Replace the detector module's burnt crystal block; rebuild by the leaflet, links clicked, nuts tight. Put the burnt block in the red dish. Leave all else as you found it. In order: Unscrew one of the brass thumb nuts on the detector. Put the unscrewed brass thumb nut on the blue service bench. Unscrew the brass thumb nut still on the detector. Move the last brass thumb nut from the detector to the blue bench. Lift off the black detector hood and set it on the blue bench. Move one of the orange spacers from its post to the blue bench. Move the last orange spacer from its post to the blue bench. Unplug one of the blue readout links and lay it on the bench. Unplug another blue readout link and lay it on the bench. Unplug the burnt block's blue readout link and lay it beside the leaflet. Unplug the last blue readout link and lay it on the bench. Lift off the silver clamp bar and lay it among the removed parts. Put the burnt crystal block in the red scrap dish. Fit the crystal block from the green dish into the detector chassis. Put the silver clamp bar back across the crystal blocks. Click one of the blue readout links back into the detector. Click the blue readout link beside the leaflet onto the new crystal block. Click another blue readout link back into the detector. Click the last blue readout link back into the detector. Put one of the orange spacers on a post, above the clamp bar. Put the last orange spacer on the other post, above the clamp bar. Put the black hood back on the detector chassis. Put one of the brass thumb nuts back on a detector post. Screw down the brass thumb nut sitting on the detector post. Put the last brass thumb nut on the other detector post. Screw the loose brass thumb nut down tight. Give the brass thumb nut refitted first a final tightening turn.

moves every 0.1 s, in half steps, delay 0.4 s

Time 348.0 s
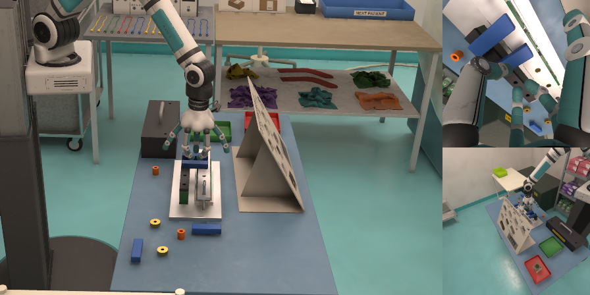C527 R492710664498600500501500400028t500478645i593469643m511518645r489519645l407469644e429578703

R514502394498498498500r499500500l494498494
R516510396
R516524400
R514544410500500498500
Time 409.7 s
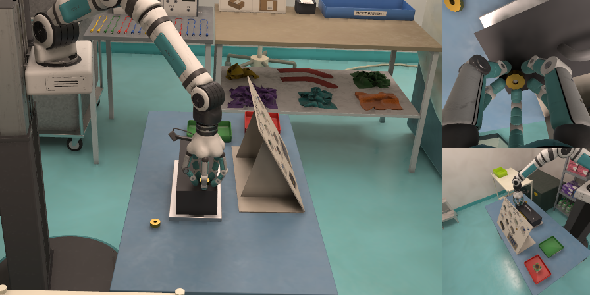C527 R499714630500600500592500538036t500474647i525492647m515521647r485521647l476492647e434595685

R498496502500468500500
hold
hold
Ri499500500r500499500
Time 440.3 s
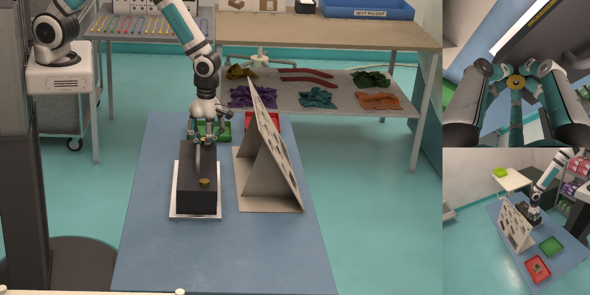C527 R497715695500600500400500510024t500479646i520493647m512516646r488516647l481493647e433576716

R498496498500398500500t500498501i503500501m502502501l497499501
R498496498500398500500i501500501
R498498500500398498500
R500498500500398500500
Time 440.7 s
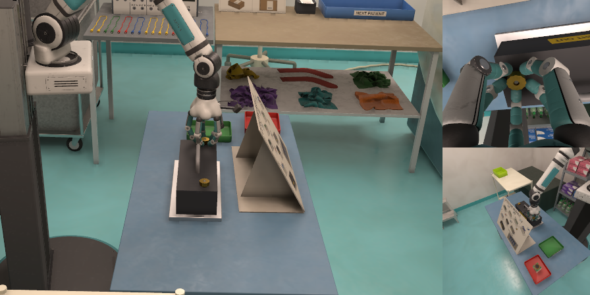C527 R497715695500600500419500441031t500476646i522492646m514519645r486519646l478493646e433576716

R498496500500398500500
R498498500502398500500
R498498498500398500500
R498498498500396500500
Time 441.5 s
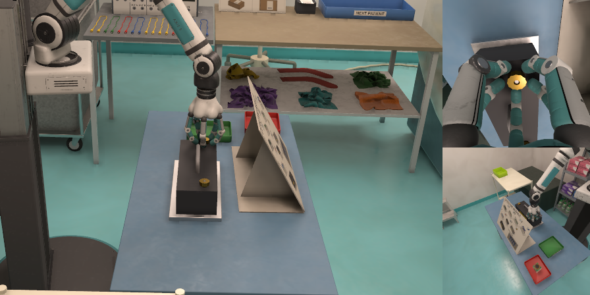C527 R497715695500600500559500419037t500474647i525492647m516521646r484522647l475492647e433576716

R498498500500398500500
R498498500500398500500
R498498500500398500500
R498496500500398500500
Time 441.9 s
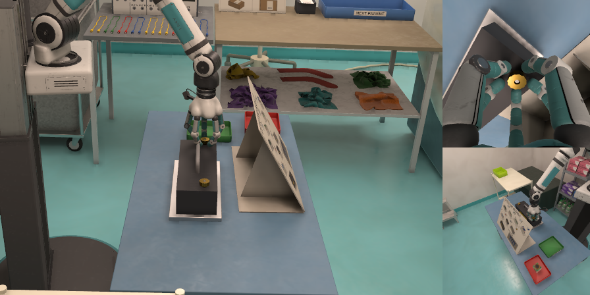C527 R497715695500600500599500486037t500474647i525492647m516521646r484522647l475492647e433575716

R500496500500398500500
R500498500500398500500
R498498500500396500500
R498498500500396500500
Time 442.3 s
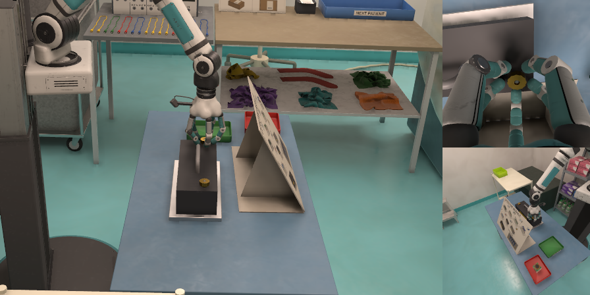C527 R497714695500600500580500560037t500474647i525492647m516521646r484522647l475492647e433575716

R498498500500406500500
R498498500500442498500
R498498500500480498500
hold
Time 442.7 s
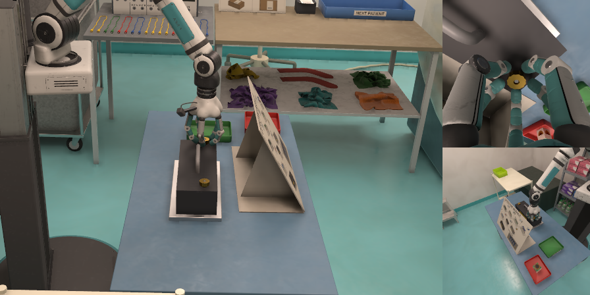C527 R497714695500600500523500597037t500474647i525492647m516521646r484522647l475492647e433575716

hold
Rt500503500i497501500m498498500r503497500l504501500
Rt500507500i493502500m496495500r505494500l507503500
Rt500510500i490503500m494492500r506491500l510503500
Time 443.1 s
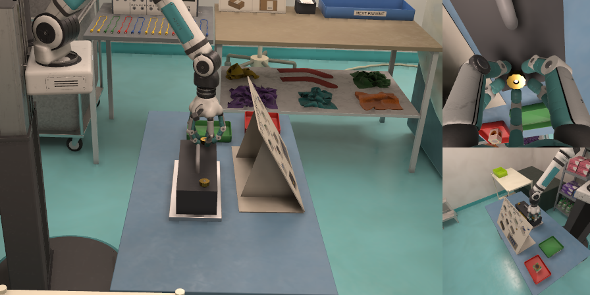C527 R497714695500600500467500595037t500474647i525492647m516521646r484522647l475492647e433575716

Rt500510500i489503500m493491500r503495500l508503500
Rt500500499i495502500m497496500r500499499l501501499
R498498500500508500500t500505497i493502496m496494496r506492495l508503496
R498500500500544500500t500514492i483506488m489485488r513482488l520506488
R498500500500582500500t500520488i476508482m485479482r518476481l528508481
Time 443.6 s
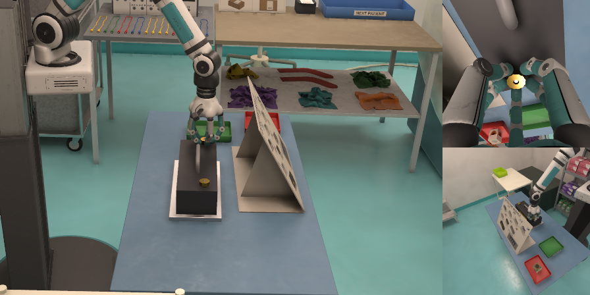C527 R497714695500600500468500595028t500478647i522493647m514519647r487518647l479493647e433575716

R498498498500600500500t500517491i479508486m486483486r514479485l524507485
R498498498500602500500t500518489i477509484m484481484r515477483l526506483
R498496500500602500500t500520488i475510482m481480482r516474481l529505481
R498496500500602500500t500520487i474511480m480479480r516473479l530505479
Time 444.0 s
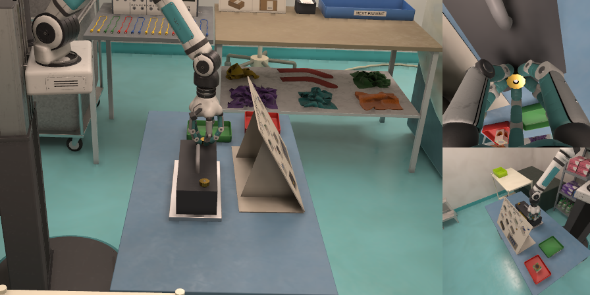C527 R497714695500600500482500598023t500481647i517494647m512515647r489517647l481495647e433575716

R498498498500604500500
R498496498500604500500i474511481l530505480
R500496498500602500500
R500496498500602500500t500520488i474511481m479480480l530504480
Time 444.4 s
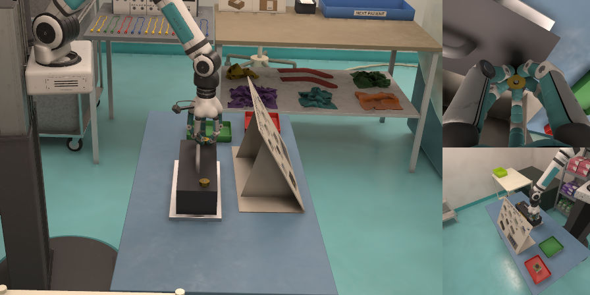C527 R497714695500600500556500583021t500482646i517493646m513514646r490517647l482496647e433575716

R498496498500602500500
R498496498500602500500
R498496496500604500500
R498496496500604500500
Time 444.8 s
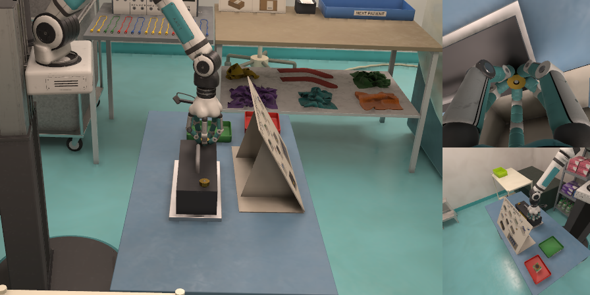C527 R497714695500600500598500518021t500482646i517494646m513514646r490516647l482496646e433575716

R498496496500602500500
R498496498500602498500i472507481m482478481r520477480l528510480
R496496498500602498500
R496496498500604500500i472505481m485477481r522478480l527513480
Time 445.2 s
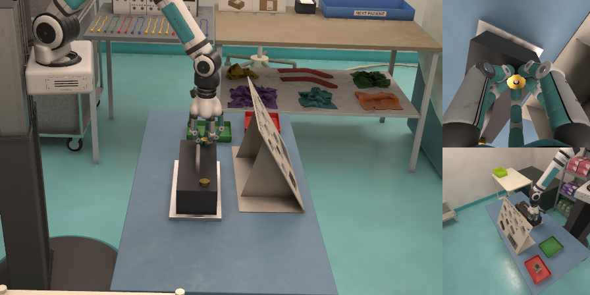C527 R497714695500600500582500443021t500482646i517495646m511515646r488515647l483494646e433576716

R496496498500604500500
R496496498500602500500i472504480l527513480
R496496498500602500500
R496496498500602500500
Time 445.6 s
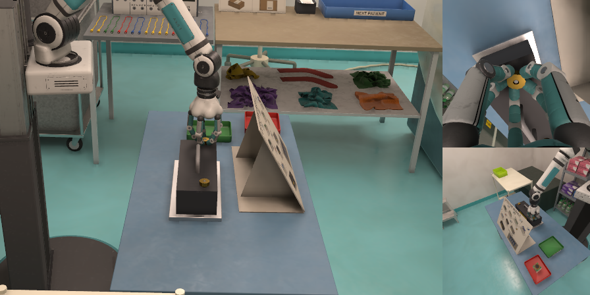C527 R498714695500600500518500402021t500482646i518497646m509516646r486514647l484491646e433575716

R496496498500602500500
R498496498500604500500
R498496498500604502500r521478480l527513480
R496496498500596502500i471505481m483477481
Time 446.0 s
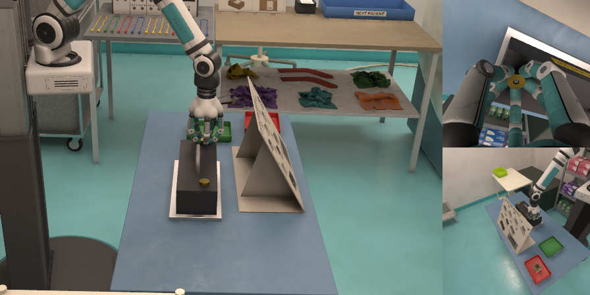C527 R497714695500600500442500418021t500482646i518496646m510515646r488515647l483493646e433576716

R496496498498558500500
hold
R496496498500502500500
hold
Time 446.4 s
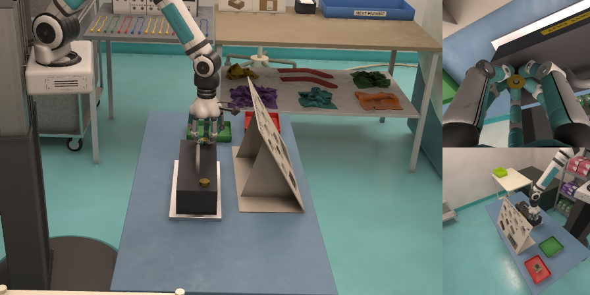C527 R498715695500600501403500475021t500482646i518495646m510515646r488515647l483493646e433576716

hold
Rt500516491i478504486m486483487r514481486l521509486
Rt500506497i492501496m495494496r505493496l508503496
Rt500499500i501500500m501500500r499500500l499500500
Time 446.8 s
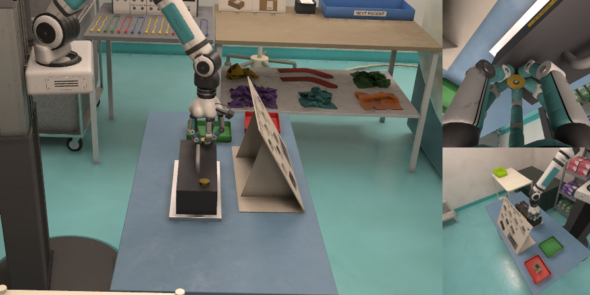C527 R497715695500600500401500510021t500482646i518495646m511515646r490516647l483494646e433576716

R498498498500492500500r500501500
R498498498500456500500m500501500
R498498498500416500500t500500499i500500499m500500499r501501499l500500499
R498498500500398500500t500498499i502499499m501502499r499502499l498500499
R496498500500396500500t500494499i506497500m503504500r497505499l495500499
R496498500500398500500t500494500r496504500l494500499
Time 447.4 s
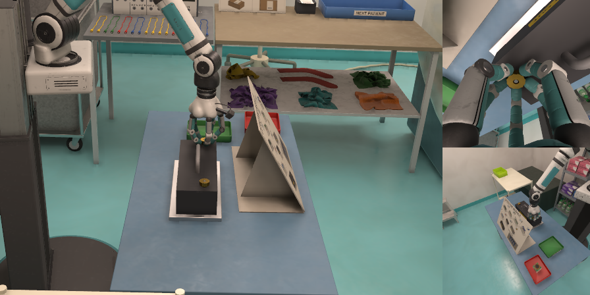C527 R497714695500600500400500508025t500480647i519494647m512516647r488517647l481493647e433576716

R498498500500398500500i504498501r497502500l496500500
R500498500500398498500t500499500l499500500
R500498500500398498500t500501500m501501500
R498498500500398500500
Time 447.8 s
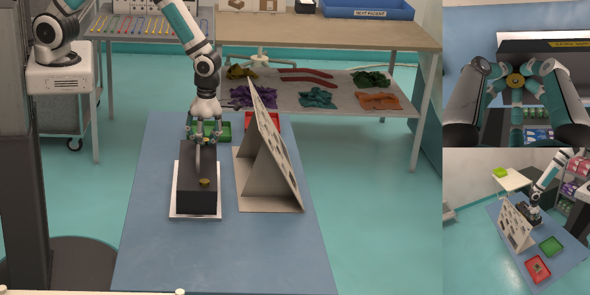C527 R497714695500600500419500441029t500477646i521494646m513518646r488519646l478492646e433576716

R498498500500398500500
R498500500500398500500
R498498500500398500500
R498498500500396500500
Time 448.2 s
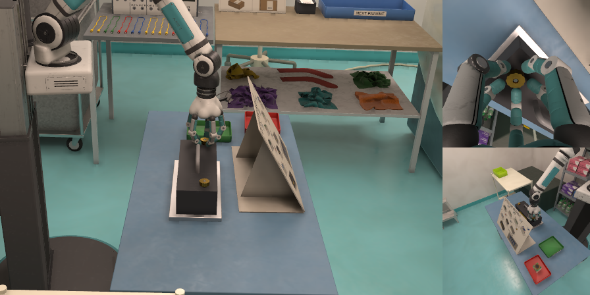C527 R497714695500600500494500400036t500474646i525492647m515521646r485521646l475492646e433575716

R498498500500396500500
R498498500500398500500
R498498500500398500500
R498498500500398500500
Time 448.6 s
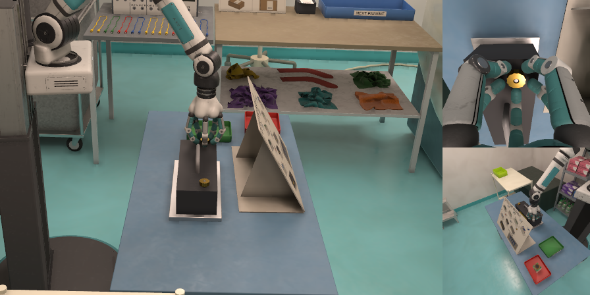C527 R497714695500600500559500419036t500474646i525492647m515521646r485521646l475492646e433575716

R498498500500398500500
R498498500500398500500
R498498500500398500500
R498500500500398500500
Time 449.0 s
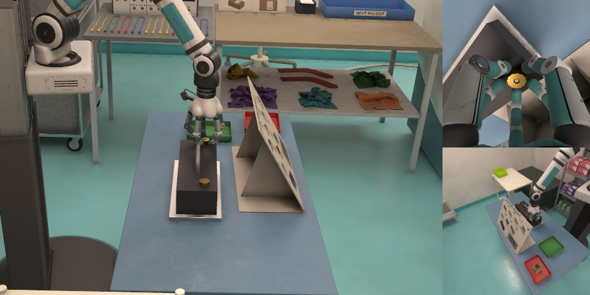C527 R497714695500600500599500486036t500474646i525492647m515521646r485521646l475492646e433575716

R498500500500398500500
R498498500500398500500
R498498500500398500500
R498498500500396498500
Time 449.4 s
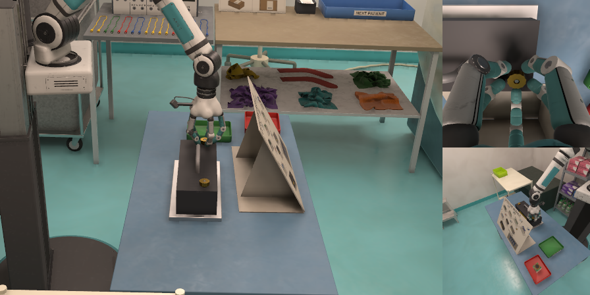C527 R497714695500600500580500560036t500474646i525492647m515521646r485521646l475492646e433575716

R498498500500404498500
R498498498500442500500
R498498500500480500500
R498498500
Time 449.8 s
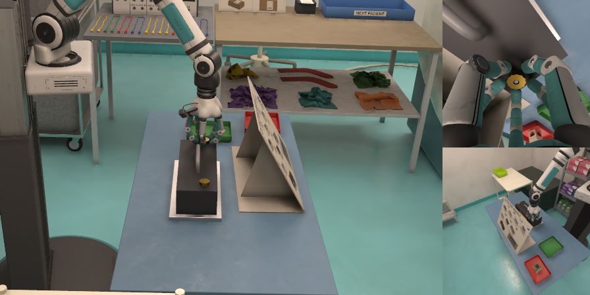C527 R497714695500600500514500599036t500474646i525492647m515521646r485521646l475492646e433576716

hold
Rt500501500i498501500m499499500r501499500
Rt500504500i495502500m497496500r503496500l504501500
Rt500508500i492503500m495494500r505493500l507502500
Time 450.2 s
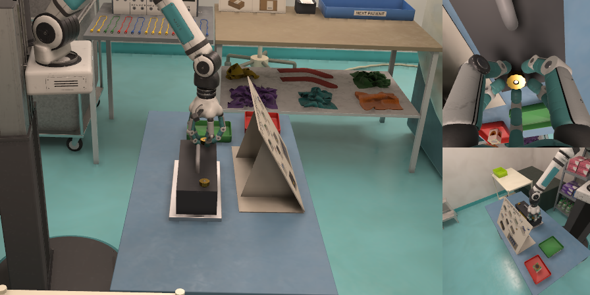C527 R497714695500600500467500594036t500474646i525492647m515521646r485521646l475492646e433576716

Rt500510500i490503500m494492500r506491500l510503500
Ri494502499m497496500r503496500l510503500
Rt500501500i498501499m499498499r501498499l501500500
R498500500500508500500t500508495i487504492m492489492r508489492l511504493
R498500500500544500500t500516490i477507485m485480485r515479485l522507485
R498500500500582500500t500521486i471510479m481475479r518474479l529509479
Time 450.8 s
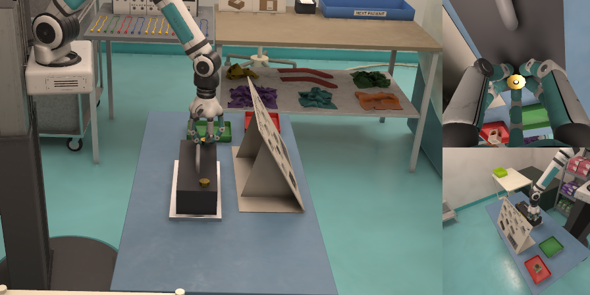C527 R497714695500600500468500595025t500481647i519494647m512517647r488517647l480493647e433575716

R498498500500600500500t500520487m482476480l527509480
R498498500500602500500i473511480
R498498500500602500500r516474480l526509482
R498496500500604500500r515474480
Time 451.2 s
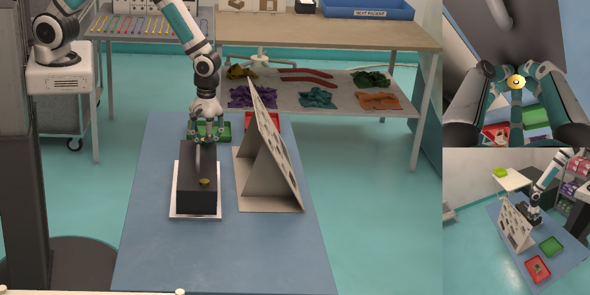C527 R497714695500600500482500598022t500482646i517494647m512516647r489516647l481494647e433576716

R498496500500604500500
R500498500500602500500
R500498498500602500500
R500496498500602500500i473512480l526508482
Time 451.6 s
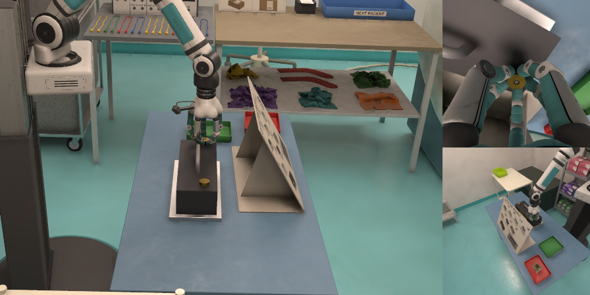C527 R497715695500600500556500583021t500483646i517493646m512515646r490517647l482494646e433576716

R500498498500602500500
R498498498500602500500
R498496498500604500500i474513480m481477480r514474480
R498498498500604500500
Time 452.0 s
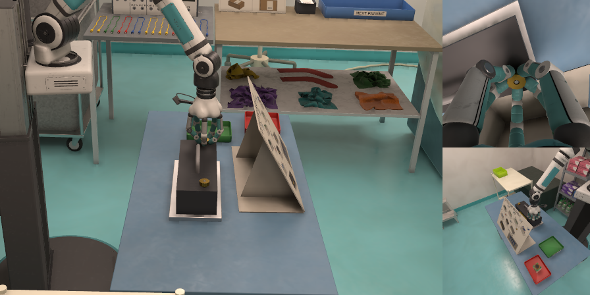C527 R497715695500600500598500518021t500483646i517493646m512515646r490516646l482494646e433576716

R498498498500602500500
R498496496500602500500
R498498496500602500500
R498498496500602500500m483476481l525511482
